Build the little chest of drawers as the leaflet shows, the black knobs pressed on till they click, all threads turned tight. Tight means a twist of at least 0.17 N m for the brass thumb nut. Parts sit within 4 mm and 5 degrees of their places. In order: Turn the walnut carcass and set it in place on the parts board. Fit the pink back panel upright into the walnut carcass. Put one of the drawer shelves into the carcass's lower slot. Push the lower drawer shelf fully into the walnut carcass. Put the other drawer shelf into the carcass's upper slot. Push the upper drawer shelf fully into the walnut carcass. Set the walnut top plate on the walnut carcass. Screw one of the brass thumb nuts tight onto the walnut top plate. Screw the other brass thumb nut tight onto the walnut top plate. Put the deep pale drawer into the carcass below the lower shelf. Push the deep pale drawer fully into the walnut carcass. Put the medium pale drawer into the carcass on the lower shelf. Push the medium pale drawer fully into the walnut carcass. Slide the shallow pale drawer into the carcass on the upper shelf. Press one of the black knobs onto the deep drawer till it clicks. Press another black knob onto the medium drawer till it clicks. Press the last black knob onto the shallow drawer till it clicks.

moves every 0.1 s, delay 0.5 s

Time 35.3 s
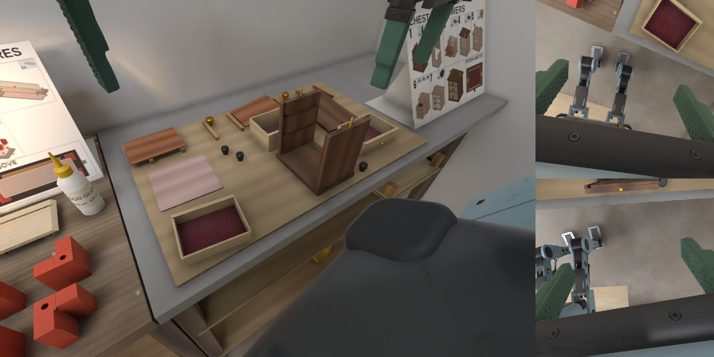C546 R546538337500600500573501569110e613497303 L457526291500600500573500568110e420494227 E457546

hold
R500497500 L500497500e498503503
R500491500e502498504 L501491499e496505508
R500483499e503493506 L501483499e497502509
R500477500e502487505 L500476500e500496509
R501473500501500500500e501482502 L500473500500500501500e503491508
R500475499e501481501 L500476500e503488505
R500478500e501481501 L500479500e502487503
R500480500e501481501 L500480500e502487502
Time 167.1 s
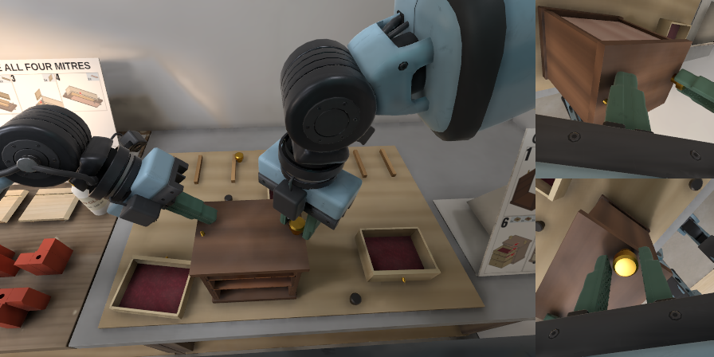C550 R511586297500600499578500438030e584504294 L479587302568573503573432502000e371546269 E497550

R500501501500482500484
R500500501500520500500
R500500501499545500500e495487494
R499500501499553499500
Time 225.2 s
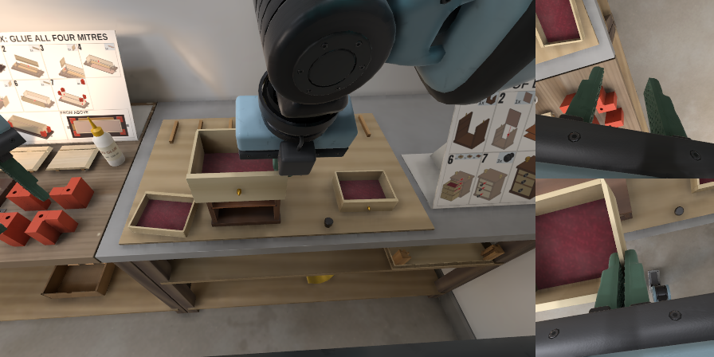C550 R505569307497595531600501506004e583504294 L421570294500600500454500411044e362524246 E497550

R500554499
R500554500e487532512
R500550501e486528510
R500536505501500500500e493521506
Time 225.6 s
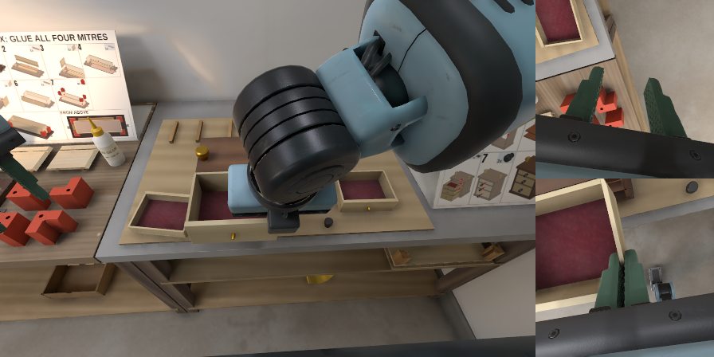C550 R502586301497595531600501506004e577509298 L421570294500600500454500411044e362524246 E497550

R500521508
R500508507
R501503502
hold
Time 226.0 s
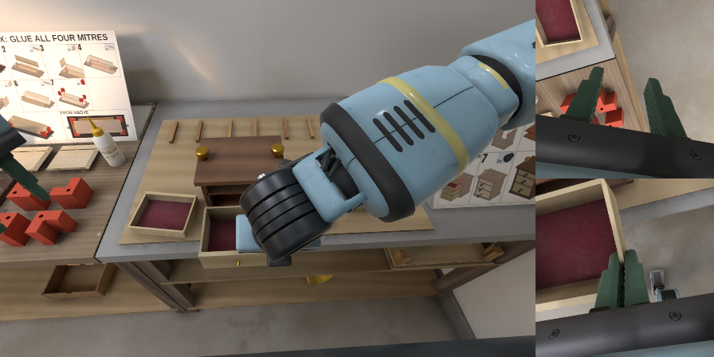C550 R502609300497595531600501506004e571522304 L421571294500600500454500411044e362524246 E497550

hold
hold
hold
R501500502
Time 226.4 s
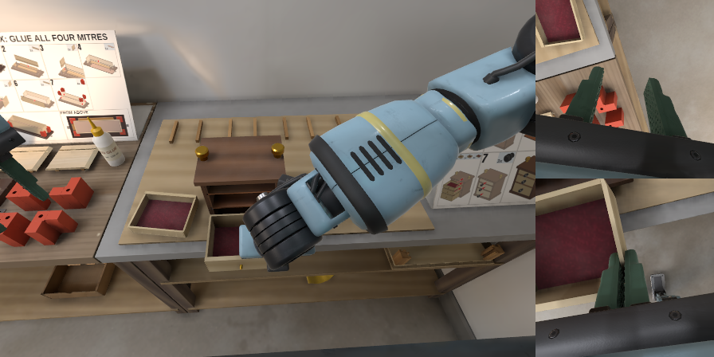C550 R502617303497595531600501506004e569529306 L421570294500600500454500411044e362524246 E497550

R503500505499500499500
R504501507
R503500507
R501500506
R500500508
R499500510
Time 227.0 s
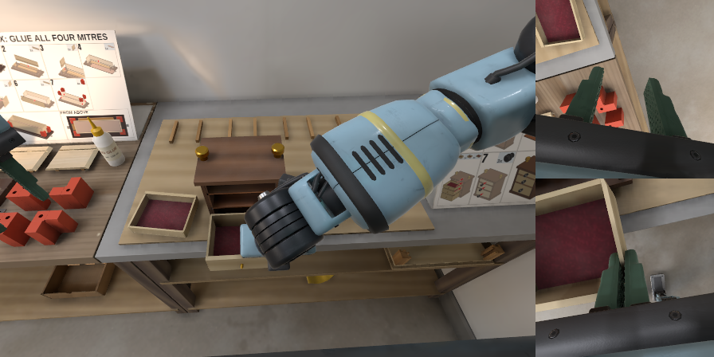C550 R503617303497595531600501506004e569529306 L421570294500600500454500411044e362524246 E497550

R499500513
R499500516
R499500518
R499500519e501500500
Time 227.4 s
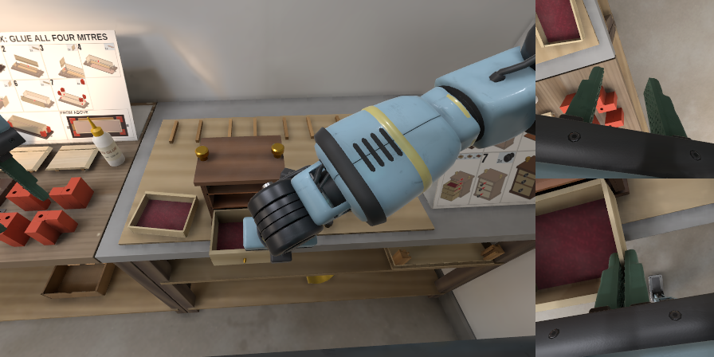C550 R503618306498595530600500506004e571529306 L421570294500600500454500411044e362524246 E497550

R499500518e500500500
R500500511e499498499
Re499499500 Le499497499
hold
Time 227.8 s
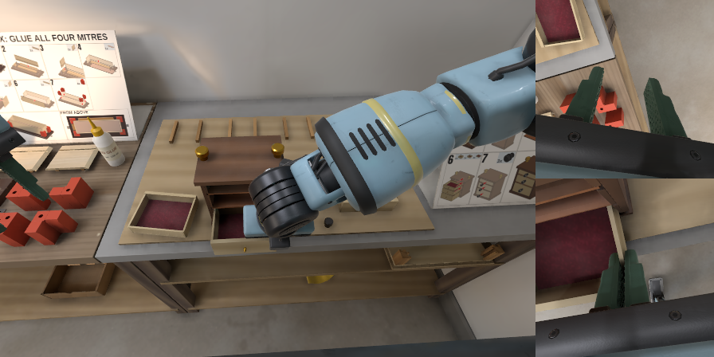C550 R503618313498595530600500506004e572530306 L421570294500600500454500411044e362524246 E497550

hold
hold
R500500500500500500511
hold
